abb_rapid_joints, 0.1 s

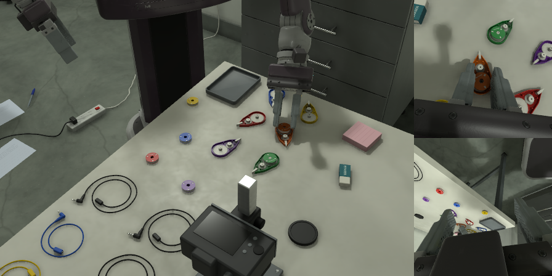R joints 41 16 -1 127 37 48 20, 352 -312 170, 24 37 -90, -97 1 -26, 94. L joints -1 29 46 79 128 27 27, 591 103 29, 63 -36 -69, -50 -87 0, 27. Torso joints 605. Camera 1347 -279 777, -70 19 -69, 30 95 -4
T_ROB_R: MoveAbsJ [40.9,16.2,-0.8,126.9,36.5,47.6,19.6], vmax, fine, tool0;
T_ROB_R: g_MoveTo 94.0;
T_ROB_L: MoveAbsJ [-0.7,29.5,46.1,78.9,128.5,26.7,27.3], vmax, fine, tool0;
T_ROB_L: g_MoveTo 26.6;
Set_torso [605.2];

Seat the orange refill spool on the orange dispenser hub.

T_ROB_L: MoveAbsJ [-0.6,29.8,46.2,78.6,128.5,26.8,27.1], vmax, fine, tool0;
T_ROB_L: g_MoveTo 0.0;
